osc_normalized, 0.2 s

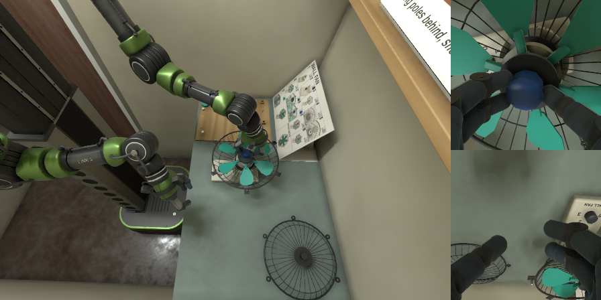R 375 -240 224, 34 7 -94, -21 98 0, 34, tips 0 -26 146, 12 25 146, -12 25 147. L 582 -55 192, -13 4 -99, 95 -28 -14, 25, tips 0 22 146, 12 -20 147, -12 -21 146. Base. Camera 508 -451 877, -1 51 -86, 100 3 0

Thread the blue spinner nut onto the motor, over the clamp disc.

[0.000, 0.000, 0.000, 0.000, 0.000, 0.000, 0.46, 0.000, 0.000, 0.000, 0.000, 0.000, 0.000, 0.000, 0.000, 0.000, -0.001, 0.003, 0.001, -0.002, -0.010, 0.182, 0.56, 0.000, 0.034, 0.005, 0.000, -0.031, 0.005, 0.000, -0.028, 0.004, 0.000, 0.000, 0.000]
